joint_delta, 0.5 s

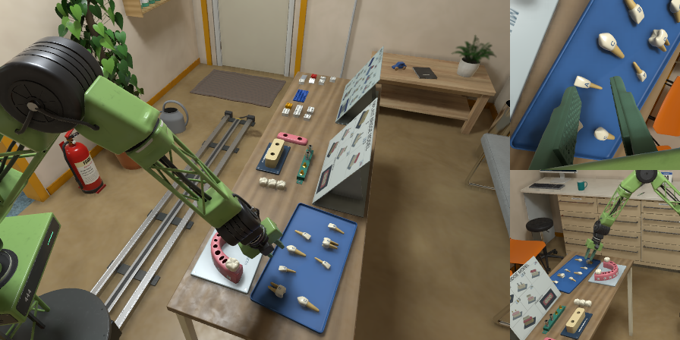R joints 9 39 108 -112 -15 0, 925 -76 95, 48 16 -86, 83 25 51, 33. Torso joints 535. Base. Camera 779 -595 913, 11 73 -68, 99 -15 0

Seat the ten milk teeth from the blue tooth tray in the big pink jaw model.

R493527485501702268500 B500500500
